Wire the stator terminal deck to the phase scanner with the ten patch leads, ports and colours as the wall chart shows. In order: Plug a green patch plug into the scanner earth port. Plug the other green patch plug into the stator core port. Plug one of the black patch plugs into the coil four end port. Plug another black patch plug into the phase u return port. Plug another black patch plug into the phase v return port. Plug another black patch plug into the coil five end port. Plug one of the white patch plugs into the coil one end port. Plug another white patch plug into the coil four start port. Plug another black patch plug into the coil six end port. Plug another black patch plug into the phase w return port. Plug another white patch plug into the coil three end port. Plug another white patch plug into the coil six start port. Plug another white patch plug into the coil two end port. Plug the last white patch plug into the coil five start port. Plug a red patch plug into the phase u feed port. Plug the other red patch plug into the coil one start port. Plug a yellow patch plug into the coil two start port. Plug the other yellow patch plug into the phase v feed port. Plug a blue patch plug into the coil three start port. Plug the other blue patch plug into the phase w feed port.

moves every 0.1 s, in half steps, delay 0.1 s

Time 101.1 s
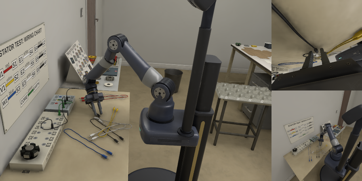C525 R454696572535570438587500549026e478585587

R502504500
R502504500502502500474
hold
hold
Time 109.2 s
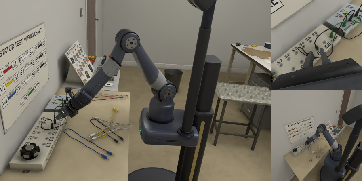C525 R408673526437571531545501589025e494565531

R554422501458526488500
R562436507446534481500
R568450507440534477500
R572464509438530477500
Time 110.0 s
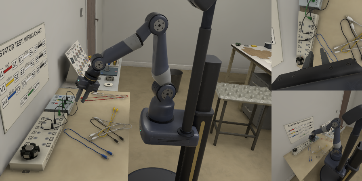C525 R436649527462591487580540545025e527548550

R560526507440536481500
R548538505442538481500
R538550502444542481500
R530556502448548481500
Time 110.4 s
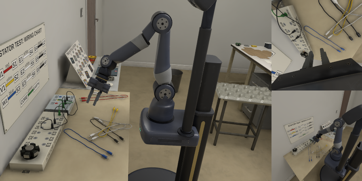C525 R449653528466585460591541508025e531547554

R524560502450552481500
R520566504458552482500
R518578508468552480500
R518576508478542480500
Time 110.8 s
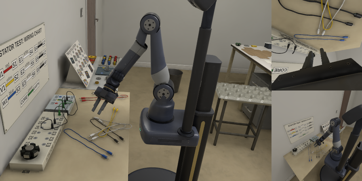C525 R455666528458571443590522462025e516551558

R516564508490526482500
R512550506496514486500
R508532502498506492500
R506520500
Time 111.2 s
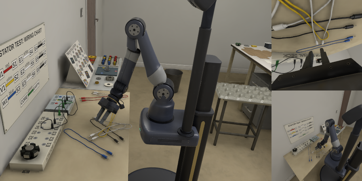C525 R459683530454570446577502437025e500558561

R502510500500500498500
hold
hold
hold
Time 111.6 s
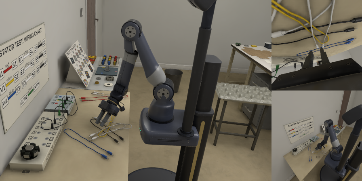C525 R459686530455571446577500436025e496560561

R496504494
R490512484500502500500
R480520474500504500500
R474526468500504500500
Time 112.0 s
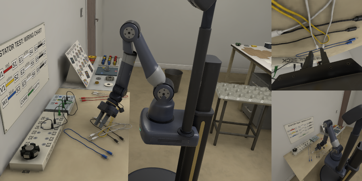C525 R458688528454571446576500435025e495561559

R472530468500504500500
R476532474500504500500
R486528484
R496522494
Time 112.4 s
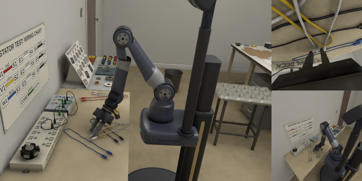C525 R452695521453571448574500433025e486568553

R500512500
hold
R500504502500500500475
hold
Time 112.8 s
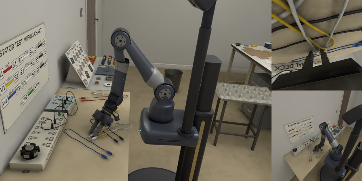C525 R452696521453571447574500433025e483570552

hold
hold
hold
hold
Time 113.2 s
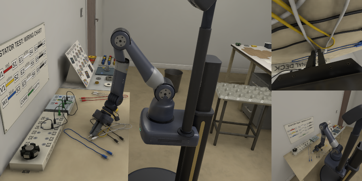C525 R452696521453570447574500433010e483570552

hold
hold
hold
R504488502
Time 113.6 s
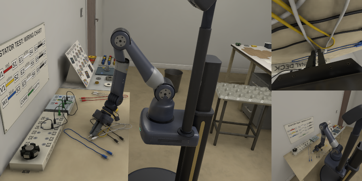C525 R452696521453570447574500433010e483570552

R508468506
R514442512
R520422518500500502500
R528400526500502508500
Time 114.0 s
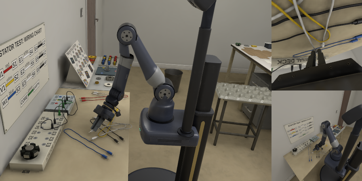C525 R454687523453571448574500433010e491564553

R532382530502502518500
R534372532508492530500
R532372530514482536500
R526376526522472538500
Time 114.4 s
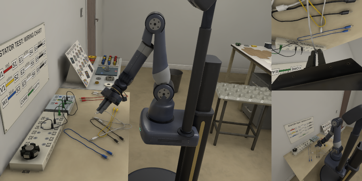C525 R460661529443564448575516436010e524548556

R522380522532466540500
R518384516540462538500
R514390508546460535500
R510396502550460529500
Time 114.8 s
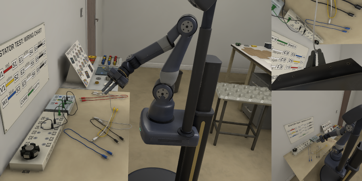C525 R465638533438559448579547460010e563547550

R508402496552460525500
R504406488554460525500
R502410478554460523500
R500418468556458521500
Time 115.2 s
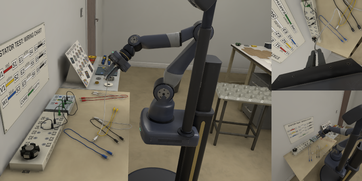C525 R467615532440566454571570508010e582554549

R498424460556458519500
R495432450556460517500
R493438442558462517500
R491446432556464519500
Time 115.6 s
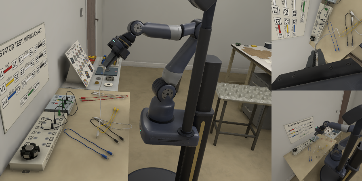C525 R467597521443576469548562562010e582554563

R489452420556464519500
R487462406552468517500
R485474396546470517500
R485490388540474512500
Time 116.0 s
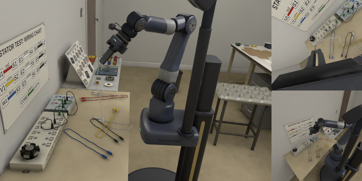C525 R465588505439578483524538589010e564549570

R487502388534480510500
R487520394530484510500
R485538406526486512500
R483554420520488510500
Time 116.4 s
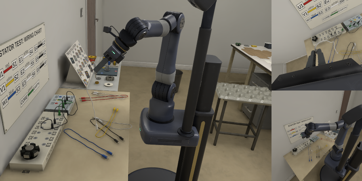C525 R462588481434575495507513599010e546546555

R481562434514492508500
R479566444508494506500
R477570448504496502500
R476574462
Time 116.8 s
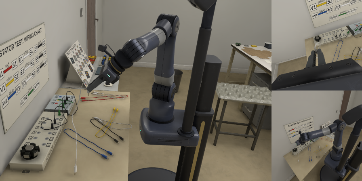C525 R457604463429571500499500600010e538547539

R480578476
R482576492
R482570504
R482560510
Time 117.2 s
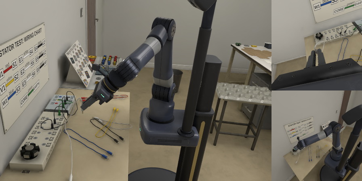C525 R453621458430571500499500600010e532550529

R484550512
R486540510
R488526508
R492516506
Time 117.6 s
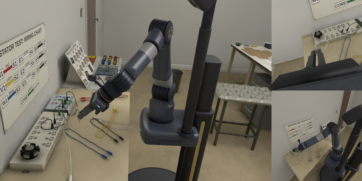C525 R449631459430571499499500600010e529552526

R494510506500500502500
hold
hold
hold
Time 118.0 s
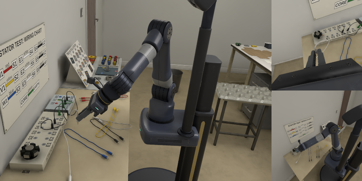C525 R448633460429570499499500600010e528552525

R494506508
R484518516
R474534528
R468546538
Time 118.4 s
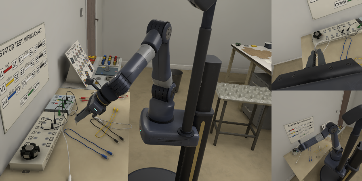C525 R445636462429570499499500600010e527553525

R461556546
R455566554
R453568555
R449568555
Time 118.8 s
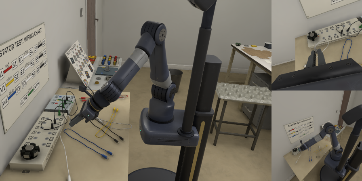C525 R437648471429570499499500600010e521554524

R443564547
R436562541
R426556531
R420548523
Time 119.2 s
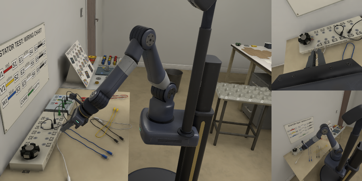C525 R422664482429571500499500600010e509560521

R422542515
R428538509
R444530505
R462524502
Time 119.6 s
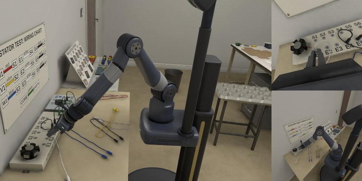C525 R407673485429571500499500600010e495569518

R478516500
R490512502
R496506502
R500502502
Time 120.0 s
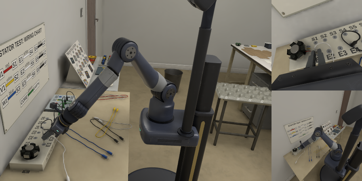C525 R401678485429571499499500600010e490574517

hold
hold
hold
hold
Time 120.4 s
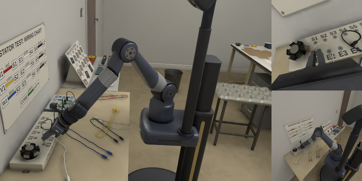C525 R401678485429570499499500600010e490575517

R502502502
R502506500
R502510500
R500510500
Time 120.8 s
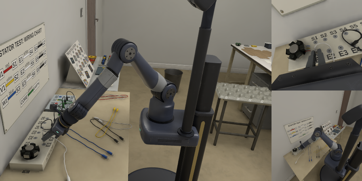C525 R401680484429570499499500600010e490575517

R500508502
R502508502
R502508502
hold
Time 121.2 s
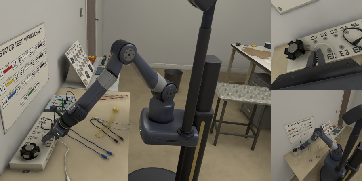C525 R401681484429570499499500600010e489576516

hold
R502512502
R502522502
R502524502
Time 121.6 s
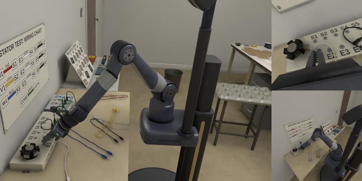C525 R401683484429570500499500600010e488577516

R502526502
R502524502
hold
hold
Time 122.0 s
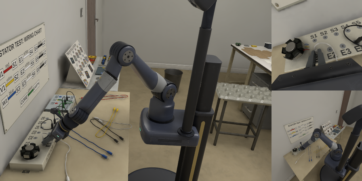C525 R401684484428569500499500600010e487578515

R502506502
R502498502
R502496502
hold
R502494502
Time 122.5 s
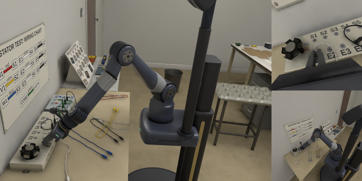C525 R401684484429570500499500600010e488578515

hold
R502494502500500500516
hold
hold
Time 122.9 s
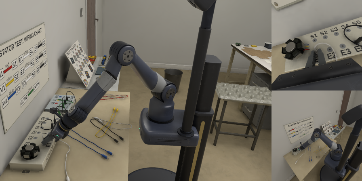C525 R401684484429571499499500600016e488578515

R502500502
R504498502
R512488502
R522476502
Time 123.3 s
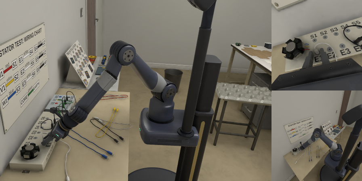C525 R401684484429571500499500600026e488578515

R536460502
R546446503
R548430503494506500500
R546422501486516496500
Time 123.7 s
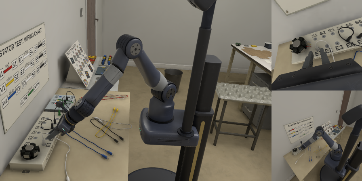C525 R408675484429571499499500600026e495570518

R540428488476532488500
R534446474466544478500
R532474456462544468500
R535496442462538462500
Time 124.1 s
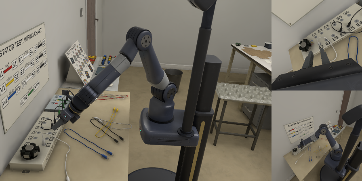C525 R418660480438579501527519594026e505562522

R535510440462532456500
R535514440461530452500
R533522446461526450500
R531528450461524448500
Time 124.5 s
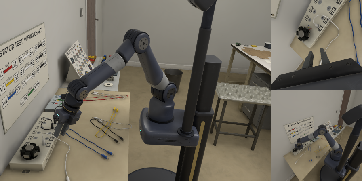C525 R424662468463592491553529580026e502564520

R526534458463522448500
R522540466463520448500
R520542472463520448500
R518540476461520450500
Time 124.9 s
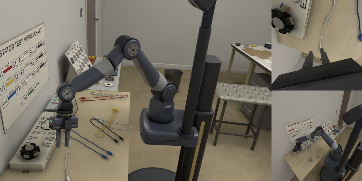C525 R431670457502593464579521558026e493571519

R516542480463518454500
R514542482466516458500
R510542486474512468500
R508538492484508478500
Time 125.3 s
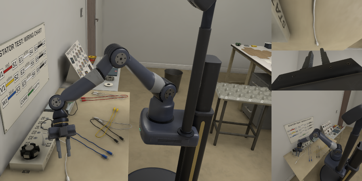C525 R434679452525576440590505544026e481583520

R506528496492504488500
R506518498498502494500
R504510500
R502504502
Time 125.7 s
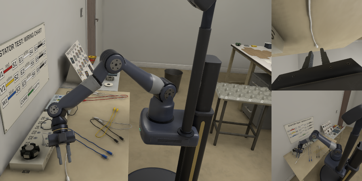C525 R435685451529571436591500541026e476589519

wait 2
R502498502
hold
R504498500
R506504494
R510510484
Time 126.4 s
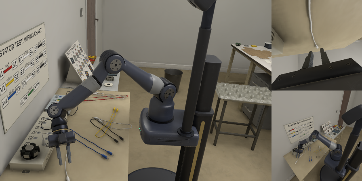C525 R435686451529571436591500541026e476590519

R516518470
R518522462498502500500
R518528462
R516532468
